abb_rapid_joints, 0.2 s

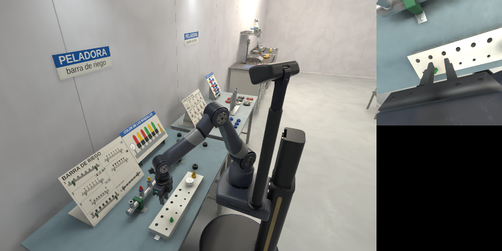R joints -52 38 81 0 61 52, 361 379 114, 1 1 -100, 0 -100 -1, 28. Torso joints 505. Base. Camera -69 985 925, 38 -80 -47, -90 -43 -1
MoveAbsJ [-51.5,38.0,80.7,-0.1,60.8,51.5], vmax, fine, tool0;
g_MoveTo 27.7;
Set_torso [505.5];
Set_base [0.0,0.0,0.0];

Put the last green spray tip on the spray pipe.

MoveAbsJ [-56.9,38.5,82.2,0.2,58.7,56.8], vmax, fine, tool0;
